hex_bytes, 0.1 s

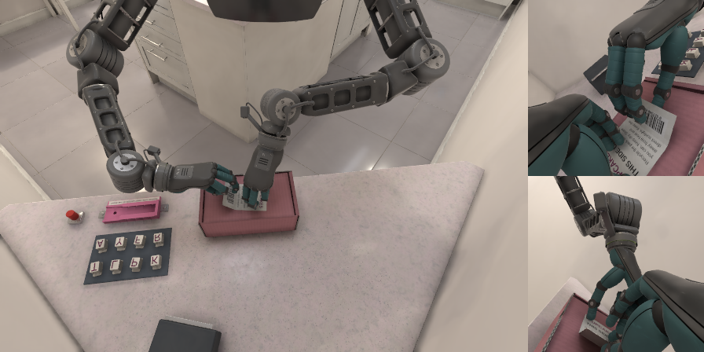R -88 543 324, 61 79 -2, 79 -61 0, 19, tips 15 28 124, 24 62 125, 7 62 125, -10 41 66. L -19 562 324, -1 100 -2, 35 2 94, 36, tips 14 -21 124, 24 -71 125, 6 -73 125, -10 -41 66. Base. Camera 666, 0 83 55, 100 0 0

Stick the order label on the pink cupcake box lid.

8027E47DC840808801D258008008008008008008008008008008008008008008008008008009378008008008017EF800800800800800800800800800800
